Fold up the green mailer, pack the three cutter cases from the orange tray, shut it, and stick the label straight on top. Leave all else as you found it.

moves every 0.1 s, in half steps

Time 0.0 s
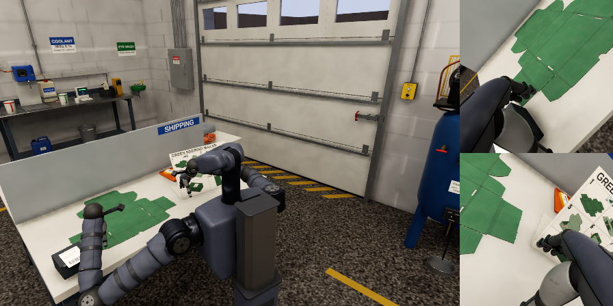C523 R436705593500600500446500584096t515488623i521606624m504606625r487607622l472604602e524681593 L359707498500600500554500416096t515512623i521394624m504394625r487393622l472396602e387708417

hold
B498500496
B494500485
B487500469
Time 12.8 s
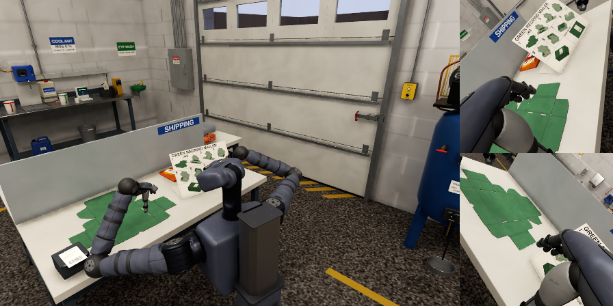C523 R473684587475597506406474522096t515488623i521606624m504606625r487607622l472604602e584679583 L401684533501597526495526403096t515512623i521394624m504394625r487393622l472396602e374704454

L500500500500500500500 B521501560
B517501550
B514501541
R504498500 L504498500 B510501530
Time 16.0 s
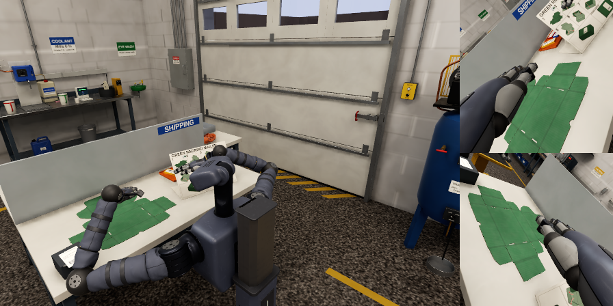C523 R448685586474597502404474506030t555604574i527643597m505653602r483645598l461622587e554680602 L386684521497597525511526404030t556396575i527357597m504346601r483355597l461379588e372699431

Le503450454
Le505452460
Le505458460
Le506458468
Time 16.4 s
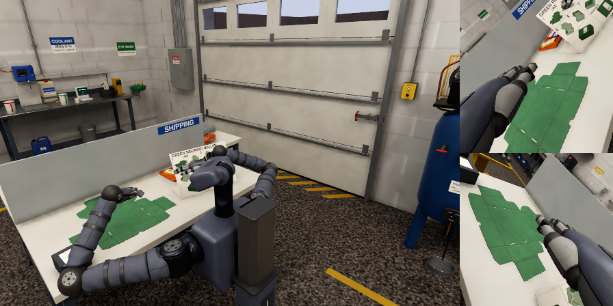C523 R448685586474597502404474506030t555604574i527643597m505653602r483645598l461622587e554680602 L386685521497597525511525404030t555396575i527357597m504346602r483355597l461379588e372689421

Re500498500 Le508460470
Le508468476
Rl499502497
hold
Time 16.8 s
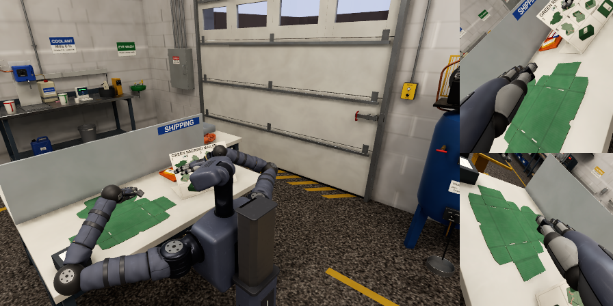C523 R448684586474597502404474506030t555604574i527643597m505653602r483645598l460622587e554680602 L386684521497597526511526404030t555396575i527357597m504346602r483355597l461379588e374683417

hold
hold
hold
R477522513498506496500 L470522504496494500500
R454544525499512492500 L439544510492488497500
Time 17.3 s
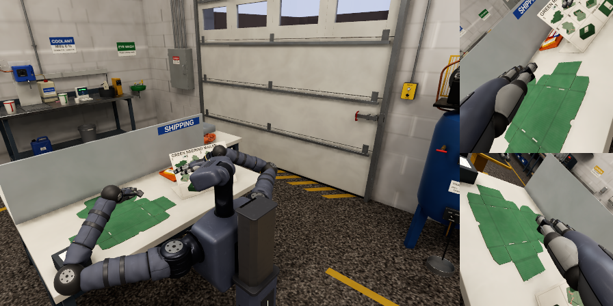C523 R447686587475597502404475508030t555604574i527643597m505653602r483645598l460621587e552680602 L384686521496597524513525404030t555396575i527357597m504346602r483355597l461379588e373683417

R442554530499512492500 L425554515492486495500
R442552530497512492500 L425554513492488497500
R446550529497514492500 L429552511492488497500
R446550529499514492500 L429550513492486497500
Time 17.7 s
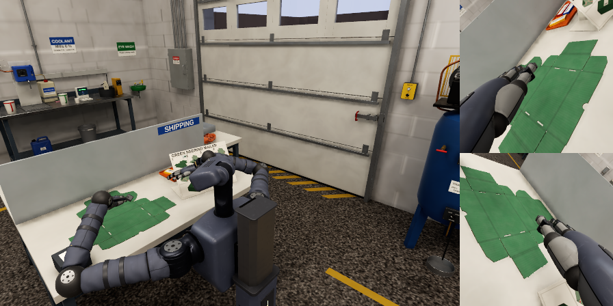C523 R434698594482598501403482518030t555604574i527643597m505653602r483645598l460621587e540683605 L367698524498598518523518404030t555396575i527357597m504346602r483355597l461379588e373687419

R444552528499514492500e446506505 L427552515492486497500
R442552528499512492500e446504503 L427550515492488499500
R442550528499512492500 L429552513492486499500
R444550530499514492500 L429550515492486497500
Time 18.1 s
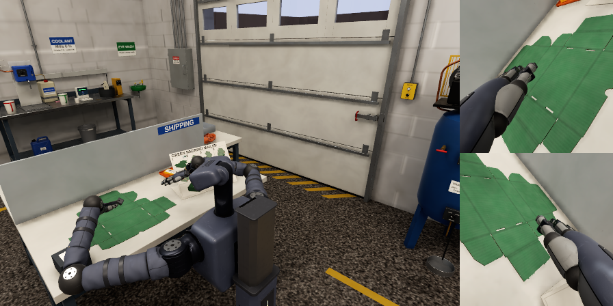C523 R422709600489599501405489528030t555604574i527643597m505653602r483645598l460622587e528684606 L351709527498599511533511406030t555396575i527357597m504346602r483355597l461379588e372690424

R444552530499514492500 L429552517492486497500
R442550530499514492500 L427550515492486499500
R442550530499512492500 L427550515492488499500e496506538
R442550530498512494500 L427550515492488497500e495502546
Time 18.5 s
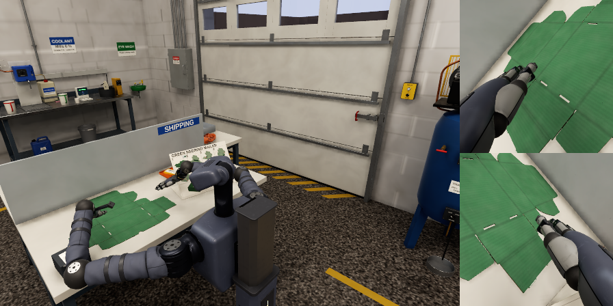C523 R410720607496600500407497538030t555604574i527643597m505653602r483645598l460622587e513687604 L335721530499600505542504409030t555396575i527357597m504346602r483355597l461379588e370692433

R442550530498514494500 L427550517494486498500
R440552530499514492500 L427550519494486500500
R440552530499514492500 L427552519492486499500
R444546528498512494500 L433548518492488497500
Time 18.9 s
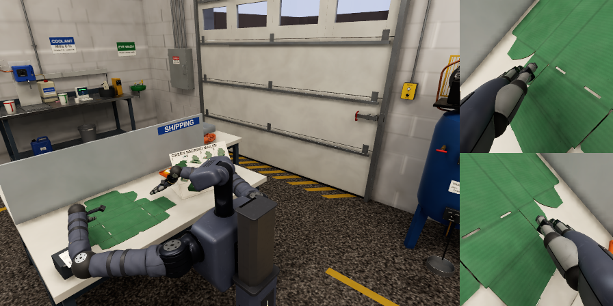C523 R397732614502600498412503547030t555604574i527643597m505653602r483645598l460622587e497691598 L319732534502600499551498414030t555396575i527357597m504346602r483355597l461379588e370694446

R465528518500506496500 L459528509
L488506503500498502500
R502496500
hold
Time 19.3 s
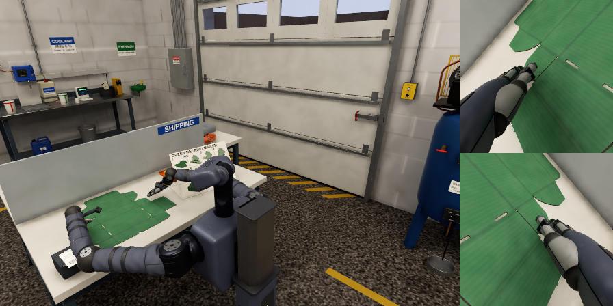C523 R392735616504600498413505550030t555604574i527643597m505653602r483645598l460622587e491691595 L314736535502600497554496416030t555396575i527357597m504346602r483355597l461379588e371695452

hold
hold
hold
L500498502
